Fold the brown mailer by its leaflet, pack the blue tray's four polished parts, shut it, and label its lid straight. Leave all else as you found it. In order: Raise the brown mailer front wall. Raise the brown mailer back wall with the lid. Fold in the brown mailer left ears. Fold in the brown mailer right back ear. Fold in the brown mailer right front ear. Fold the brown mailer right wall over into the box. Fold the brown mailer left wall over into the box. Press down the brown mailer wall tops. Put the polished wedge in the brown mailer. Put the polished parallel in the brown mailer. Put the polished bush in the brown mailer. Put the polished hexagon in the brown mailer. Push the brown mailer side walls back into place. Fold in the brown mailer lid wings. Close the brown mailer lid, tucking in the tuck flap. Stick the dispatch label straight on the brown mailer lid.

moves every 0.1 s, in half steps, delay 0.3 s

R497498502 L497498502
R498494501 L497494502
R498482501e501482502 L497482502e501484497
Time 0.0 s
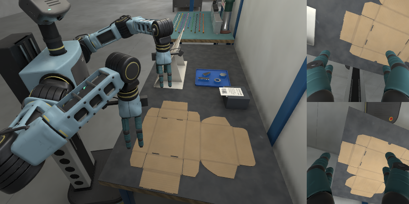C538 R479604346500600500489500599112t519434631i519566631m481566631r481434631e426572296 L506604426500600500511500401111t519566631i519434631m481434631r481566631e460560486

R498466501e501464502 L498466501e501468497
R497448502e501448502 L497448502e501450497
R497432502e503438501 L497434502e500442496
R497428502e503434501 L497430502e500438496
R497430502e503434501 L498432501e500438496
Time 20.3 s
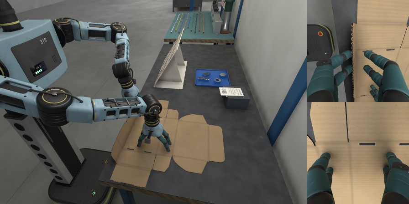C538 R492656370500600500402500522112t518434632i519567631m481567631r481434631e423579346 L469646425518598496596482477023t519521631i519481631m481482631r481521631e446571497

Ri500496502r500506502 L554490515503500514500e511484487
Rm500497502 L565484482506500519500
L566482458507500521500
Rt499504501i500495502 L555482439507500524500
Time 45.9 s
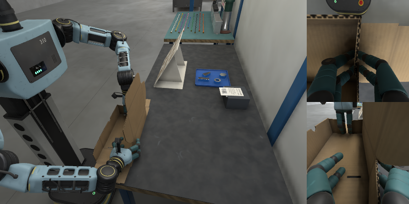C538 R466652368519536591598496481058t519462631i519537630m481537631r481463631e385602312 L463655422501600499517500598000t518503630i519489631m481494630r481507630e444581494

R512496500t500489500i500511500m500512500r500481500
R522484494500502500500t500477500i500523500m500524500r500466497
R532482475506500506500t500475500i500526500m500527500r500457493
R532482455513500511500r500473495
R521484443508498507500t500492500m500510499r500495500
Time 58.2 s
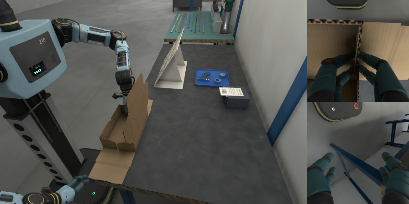C538 R420677327527579555535438570100t519442631i519558631m481558631r481442631e356574291 L465655422508600498521500598000t518503630i519490630m481494630r481507630e444580495

R514412517498486501500t500507501i500490502m500489502r500511502
R517408522498484501500t500515501i500478501m500478501r500522501
R519408533497480502500t500525500i500463498m500464498r500537498
R523412542497480502500t500523498i500465495m500467495r500534495
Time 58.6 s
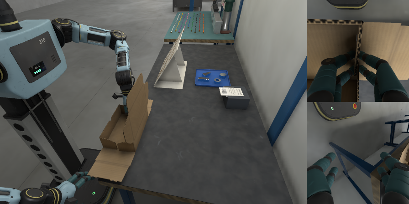C538 R422667327526579555534439572093t519446631i519555632m481553632r481445632e355570290 L465655422508600498521500598000t518503630i519490630m481494630r481507630e444580495

R534418552500478500500t500492499i500512498m500516498r500488498
R548424560506478499500t500496499i500511499m500517499r500489499
R566436569514480497500t500486500i500524500m500535499r500477500
R581450574520482495500t500500499i500505499m500519497r500495499
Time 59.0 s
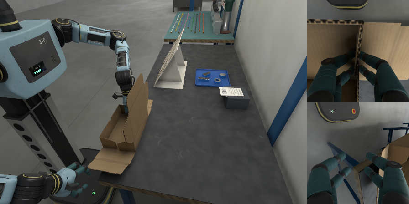C538 R425653332520581556527441576035t519470631i519521631m481518630r481479631e353565289 L465655422508600498521500598000t518503630i519490630m481494630r481507630e444580495

R591462580527488494500t500496500i500506500m500518498r500494500
R592470586528494493500t500500499i500501500m500509498r500499500
R588470591527498494500t500499500m500506499e574542518
R576472590522500494500m500502500r500499500
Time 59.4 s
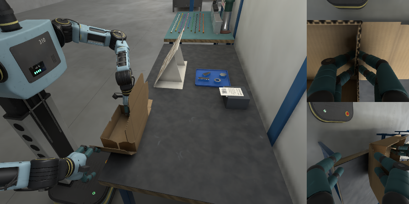C538 R434643342515576563518435574067t519458631i519541631m481547630r481459631e358568289 L465655422509600498521500598000t518503630i519490630m481494630r481507630e444580495

R557484585516500496500m500499501
R539498577t500502500i500499500m500494501r500501500
R524514567497500499500m500492502
R515524560484502504500t500504500i500497500m500492501r500504500 L501520502
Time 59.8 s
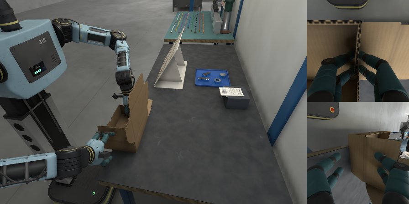C538 R447638356516566573515425564069t519457631i519542631m481552629r481458631e370575292 L465655422509600498521500598000t518503630i519490630m481494630r481507630e444580495

R512530550467500507500m500493501 L502516503501500502500
R510532543451500511500t500505500i500496500m500494500r500505500 L502510503501500506500
R508532530442500512500m500495500r500504500 L502504503503500510500
R506530519442502512500t500505500i500495500m500495500r500505500 L502500503503500510500
